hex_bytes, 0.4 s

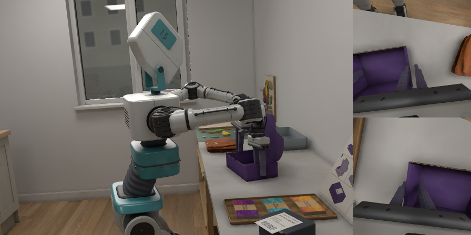R 349 527 1445, 2 100 -9, -23 9 97, 39. L 295 472 1667, -3 99 12, -23 -12 97, 18. Base. Camera 559, -1 17 99, 100 7 0

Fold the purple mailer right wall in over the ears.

8027D981180E7E9807D0D800800800800800800DB8800800800
